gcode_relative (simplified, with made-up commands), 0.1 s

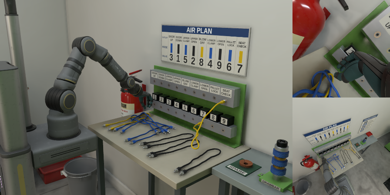R 582 77 921, 20 1 -98, 98 4 20, 13, tips 13 27 104, 18 52 106, 4 52 105. Base. Camera -355 -1158 1426, 58 77 -28, 80 -60 0

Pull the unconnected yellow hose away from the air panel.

G91 G1 X0.7 Y-0.1 Z-2.5 A0.4 B0.3 C2.5 S13.1
